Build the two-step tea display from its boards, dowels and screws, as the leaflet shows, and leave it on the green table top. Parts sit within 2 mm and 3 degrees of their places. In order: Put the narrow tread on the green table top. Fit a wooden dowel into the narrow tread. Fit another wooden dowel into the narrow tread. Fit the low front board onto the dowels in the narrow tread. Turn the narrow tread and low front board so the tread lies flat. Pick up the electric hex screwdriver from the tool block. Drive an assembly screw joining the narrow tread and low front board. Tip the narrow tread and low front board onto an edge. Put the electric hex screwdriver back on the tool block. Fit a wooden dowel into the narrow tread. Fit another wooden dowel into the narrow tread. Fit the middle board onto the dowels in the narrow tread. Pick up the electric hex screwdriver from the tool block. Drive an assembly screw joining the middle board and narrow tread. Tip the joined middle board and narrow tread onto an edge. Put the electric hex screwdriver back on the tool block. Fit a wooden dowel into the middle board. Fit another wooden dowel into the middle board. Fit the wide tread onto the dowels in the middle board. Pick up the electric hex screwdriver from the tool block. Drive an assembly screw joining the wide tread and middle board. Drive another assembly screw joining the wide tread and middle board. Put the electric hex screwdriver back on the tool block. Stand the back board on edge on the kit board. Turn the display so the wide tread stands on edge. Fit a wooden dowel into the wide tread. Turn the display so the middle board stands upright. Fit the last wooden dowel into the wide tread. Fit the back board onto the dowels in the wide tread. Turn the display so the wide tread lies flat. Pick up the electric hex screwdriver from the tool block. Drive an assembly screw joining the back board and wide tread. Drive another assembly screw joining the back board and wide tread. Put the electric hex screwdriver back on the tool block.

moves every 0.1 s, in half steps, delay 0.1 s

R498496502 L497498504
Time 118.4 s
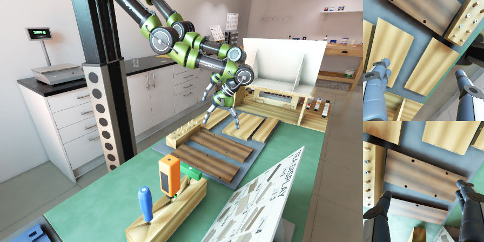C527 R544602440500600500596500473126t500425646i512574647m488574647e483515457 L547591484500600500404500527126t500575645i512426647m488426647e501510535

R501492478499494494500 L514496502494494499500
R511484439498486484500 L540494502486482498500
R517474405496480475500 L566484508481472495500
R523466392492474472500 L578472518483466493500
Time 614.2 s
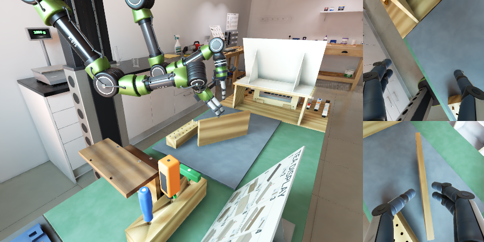C527 R538589446557581510533488406031t500476645i512524646m488524647e427553436 L553583507509590543517541410126t500572645i512429646m488429646e471562523

R430472392482482473500 L513486439513542496500
R421478395478482472500 L513488439513542496500
R412482401476486472500 L513486439513542494500
R404482410474488472500 L511486439513542494500
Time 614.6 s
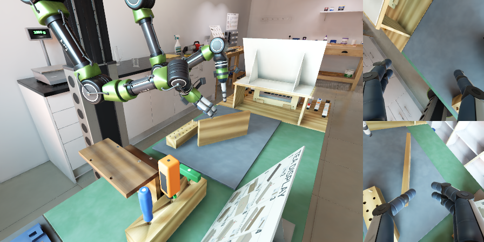C527 R524583425570571508540470413031t500476645i512524646m488524647e410560432 L557581495526585546492550413126t500572645i512429646m488429646e474561518

R400482416472492471500 L510486437513542496500
R397482419470494473500 L510486435513542496500
R397482419469496475500 L510488433513542496500
R399480418469496477500 L510488433513542496500
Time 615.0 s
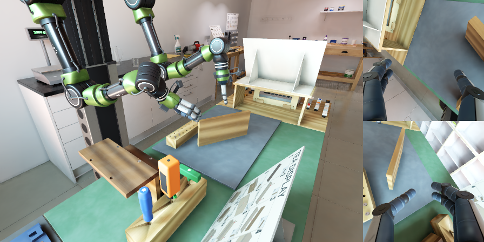C527 R509580411580560502538451421031t500476645i512524646m488524647e397563435 L560579485538581545474556421126t500572645i512429646m488429646e475560514

R404480412471496479500 L508488432513542496500
R409482407472494482500 L504488432512542498500
R414486402474492482500 L503488430510542498500
R419488396476488482500 L501488427510542498500
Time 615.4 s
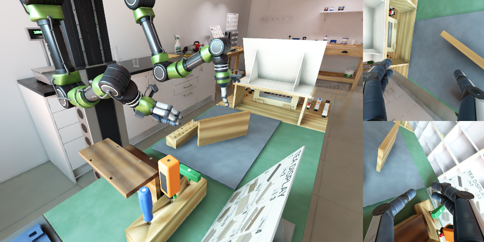C527 R491576395588548495533433433031t500476645i512524646m488524647e385565439 L562577472552576540456563436126t500572645i512429646m488429646e477558509

R421492393476486482500 L501488427511542496500
R424496391478482483500 L497488425513542496500
R424502391480480485500 L493490426513542496500
R423506393480478485500 L489490424513542496500
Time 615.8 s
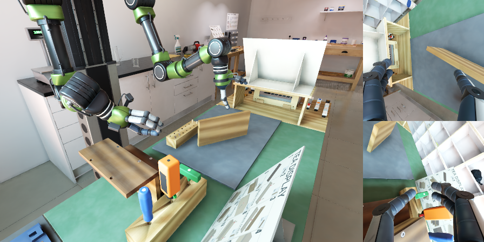C527 R477574376593537497530421446031t500476645i512524646m488524647e385565437 L562575459562572530443568454126t500572645i512429646m488429646e479556503

R421512393480476487500 L487490425511542496500
R419518396482474487500 L484490423510542498500
R417524398482472487500 L479492424510542498500
R415532406480472487500 L475494423513542496500
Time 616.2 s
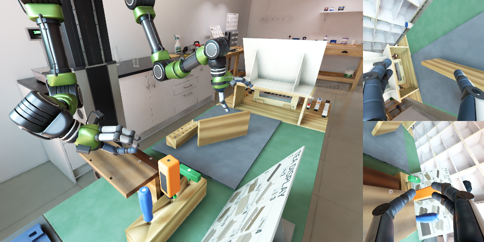C527 R463576357596528508529413461031t500476645i512524646m488524647e387563425 L561573444570569518435572476126t500572645i512429646m488429646e479554498

R412540414478472486500 L471492423513542496500
R408552425477470488500 L467494424513542496500
R412556438477472490500 L466494430510540498500
R439540462485480494500 L477496454507528497500
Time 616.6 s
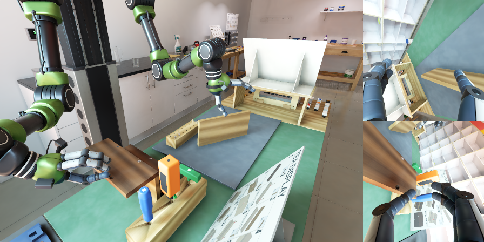C527 R445585339595521525527406480031t500476645i512524646m488524647e385557406 L555572428575566502434575503126t500572645i512429646m488429646e477552491

R470518485 L489498480
L498500500
hold
hold
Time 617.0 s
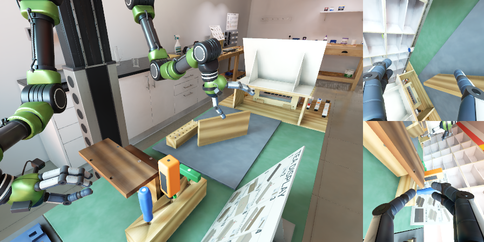C527 R439589336593520530525404486031t500476645i512524646m488524647e384556403 L553572423576565497435576510126t500572645i512429646m488429646e476551490

hold
hold
R502498502
R504498503 L501498504
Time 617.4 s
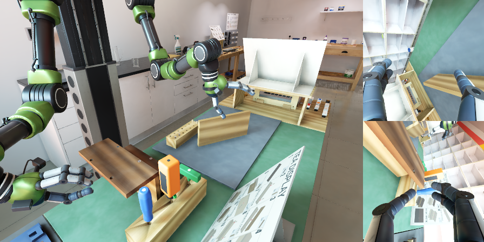C527 R439589336593521530526404486031t500476645i512524646m488524647e384556403 L553572423576565497435576510126t500572645i512429646m488429646e476551490

R503498505498500500500
hold
L499500504
hold
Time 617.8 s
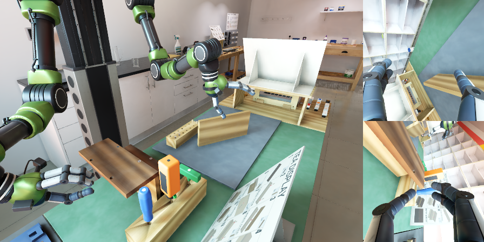C527 R440589336593521530526404487031t500476645i512524646m488524647e384556403 L553572423576565497435576510126t500572645i512429646m488429646e476551490

hold
R465528489493490495500 L483498477506516499500
R437552478485482492500 L467498450510530498500
R440548481485484494500 L452498430513540496500
